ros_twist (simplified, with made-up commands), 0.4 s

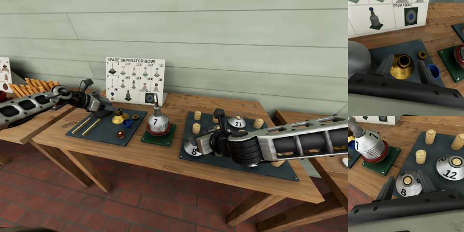R 444 -2 89, 62 45 -64, 59 -81 0, 57. L 544 458 92, 67 -35 -65, -46 -89 1, 60. Camera 123 20 445, 75 18 -63, 23 -97 0

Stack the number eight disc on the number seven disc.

right_twist: {linear: {x: 0.004, y: 0.004, z: -0.024}, angular: {x: 0.00, y: 0.00, z: 0.00}}
right_gripper: {position: 0.057}
left_twist: {linear: {x: 0.000, y: 0.000, z: 0.000}, angular: {x: 0.00, y: 0.00, z: 0.00}}
left_gripper: {position: 0.060}
